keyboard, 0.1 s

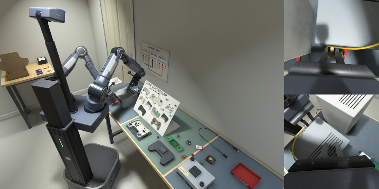R -159 856 1394, -60 80 5, 17 7 98, 22. L -298 931 1323, 33 91 23, 57 0 -82, 23. Base. Camera 980, -1 56 83, 100 2 0

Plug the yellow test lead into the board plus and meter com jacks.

R> r3 L> a1 r2 s1
